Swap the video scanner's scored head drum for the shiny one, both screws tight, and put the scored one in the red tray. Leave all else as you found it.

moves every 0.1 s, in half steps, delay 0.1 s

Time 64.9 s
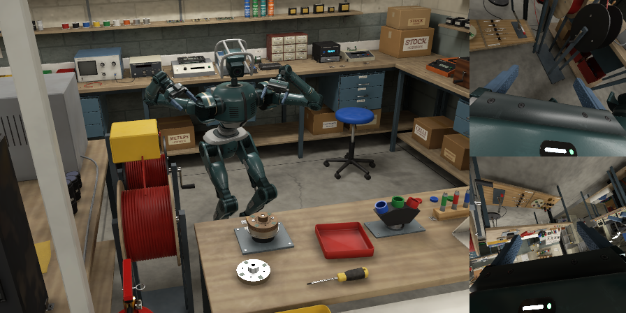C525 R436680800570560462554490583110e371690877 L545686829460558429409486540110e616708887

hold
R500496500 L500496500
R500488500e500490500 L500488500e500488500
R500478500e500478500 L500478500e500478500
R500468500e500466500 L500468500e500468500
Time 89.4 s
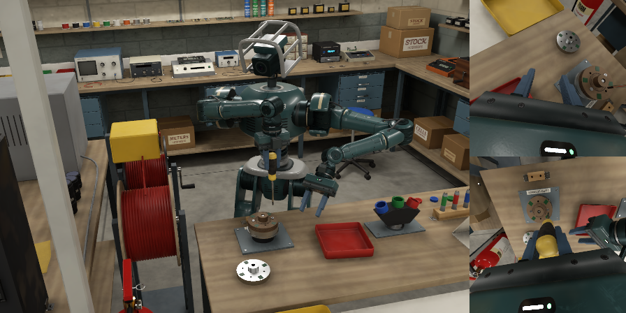C525 R529671591500600500595500530029e473633639 L559705570458571443420500560050e650656630

R501506497500618500500
R501506497500618500500
R501506497500620500500
R501506497500620500500
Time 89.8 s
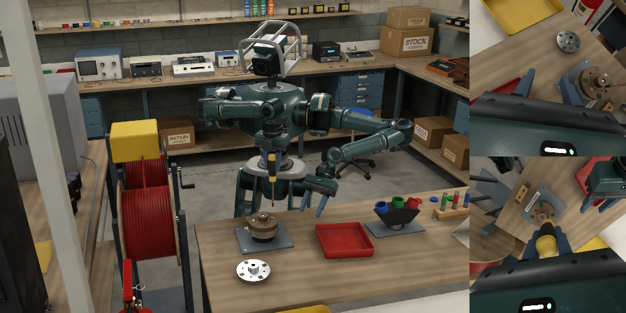C525 R529672591500600500585500448029e473632639 L559705570458571443420500559050e650656630

R502506499502620499500
R502506499502620499500
R501506497501620502500
R503506497500612500500
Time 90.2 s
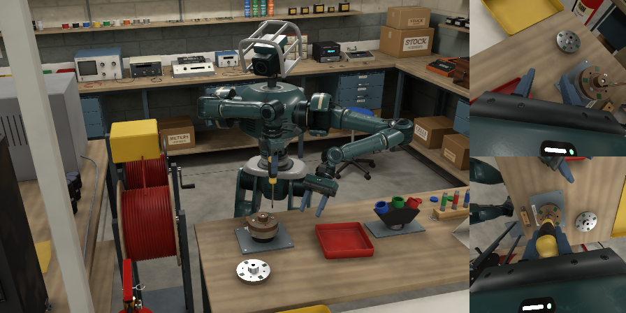C525 R529674590500600500514500401029e473630639 L559705570458571443420500559050e650656630

R502504499500572500500
hold
hold
R500500500500500500500
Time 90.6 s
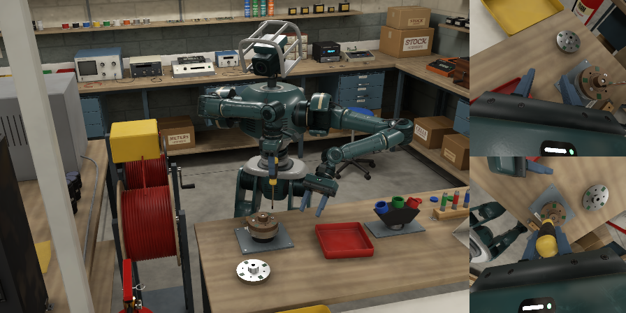C525 R529675590500600500472500404029e474629640 L559705570458571443420500559050e650656630

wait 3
R501520502
R502540506
R501542504
R501532502
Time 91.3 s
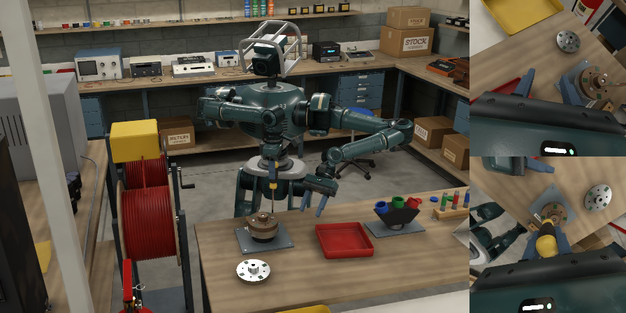C525 R530680591500600500472500404029e473631639 L559705570458571443420500559050e650656630

R500526500
R498524501500492500500
R498514501500452500500
R498512501500410500500
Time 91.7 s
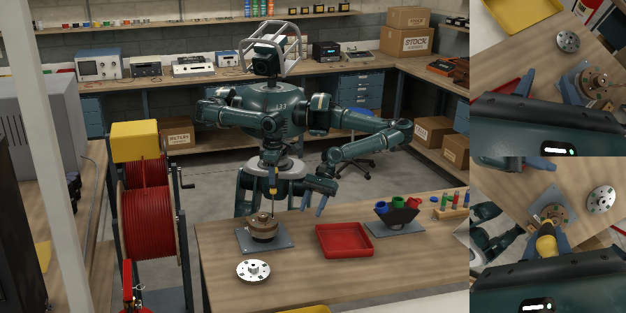C525 R529684591500600500477500403029e471634639 L559704570458571443420500559050e650656630

R498510501501388502500
R498508501500382500500
R496508501500380500500
R496508500500380500500
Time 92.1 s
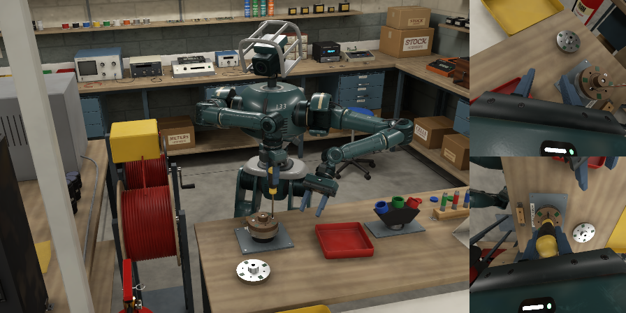C525 R529684591500600500554500416029e471636638 L559705570458571443420500559050e650656630

R497508499500382500500
R497508499500382500500
R497508499498382501500
R497508497498380501500
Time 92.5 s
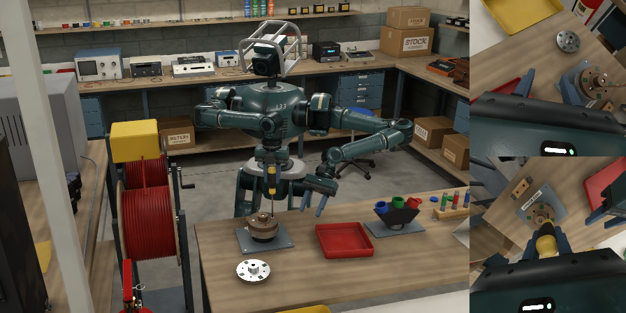C525 R529684591500600500599500486029e470638638 L559705570458571443420500559050e650656630

R499508496500380500500
R498510494500382500500
R500510496500382500500
R500510496498382501500
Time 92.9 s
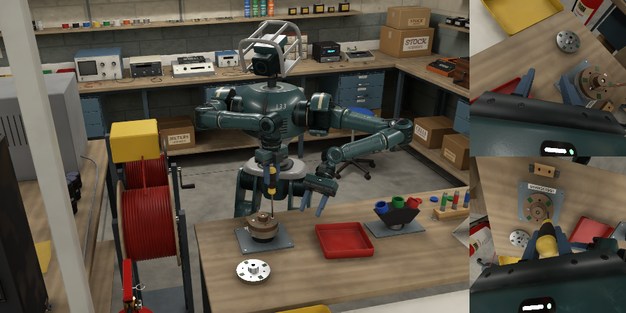C525 R528684591501600500575499566029e470639637 L559705570458571443420500559050e650656630

R501510497498382501500
R500510496500380500500
R502510495500380500500
R503510497500382500500
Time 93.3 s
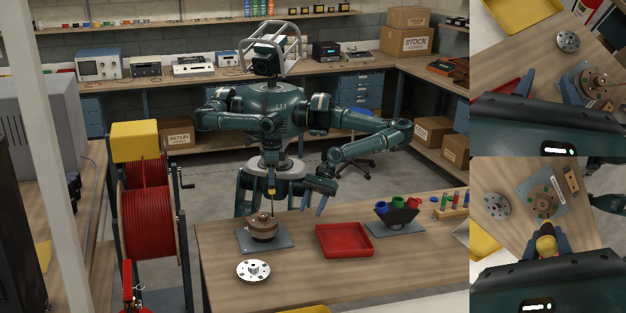C525 R528684590500600500498500600029e471641637 L559704570458571443420500559050e650656630

R504510499500382500500
R504510499500380500500
R502510499500382500500
R502510499500382500500
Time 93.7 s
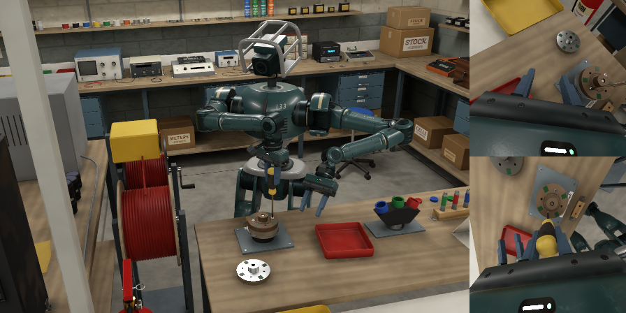C525 R529684590500600500423500564029e472641637 L559705570458571443420500559050e650656630

R503510501500380500500
R503510501500380500500
R503510501500382500500
R501510502502390499500
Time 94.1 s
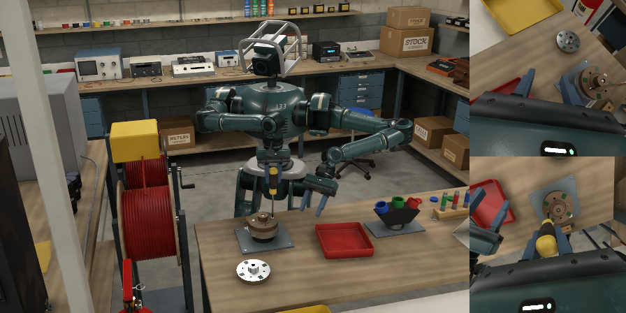C525 R530684590500600499401500484029e472642637 L559705570458571443420500559050e650656630

R500510500502428499500
R500510500
hold
hold
